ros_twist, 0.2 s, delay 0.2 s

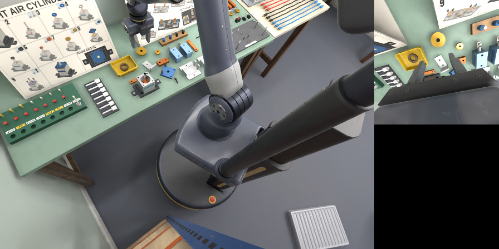R 526 -129 905, 0 1 -100, -39 -92 -1, 62. Base. Camera 76 396 1608, 10 -40 -91, -85 -52 13

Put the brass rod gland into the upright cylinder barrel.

twist: {linear: {x: 0.014, y: -0.018, z: -0.080}, angular: {x: 0.00, y: 0.00, z: 0.00}}
gripper: {position: 0.062}
cmd_vel: {linear: {x: 0.000, y: 0.000}, angular: {z: 0.00}}
